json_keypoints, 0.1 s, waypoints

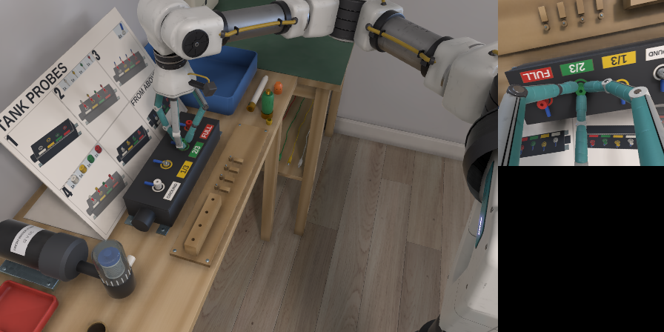R 632 -157 79, 0 0 -100, 54 84 0, 9, tips 0 -11 198, 9 6 199, -9 6 199. Base. Camera 204 397 741, 29 -61 -73, -90 -44 1
{"arm": {"points": [631.4, -156.7, 199.3, 623.9, -169.0, 79.2, 639.6, -144.5, 79.3], "thumb": [0.0, -11.2, 198.4], "index": [8.8, 5.7, 199.2], "middle": [-9.3, 6.1, 199.0]}, "base": [0.0, 0.0, 0.000]}

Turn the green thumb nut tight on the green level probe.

{"arm": {"points": [631.8, -156.5, 200.4, 622.4, -159.7, 80.4, 641.5, -153.6, 80.4], "thumb": [0.0, 0.9, 194.1], "index": [-7.1, -3.9, 192.4], "middle": [6.7, -3.9, 192.3]}, "base": [0.0, 0.5, 0.000]}
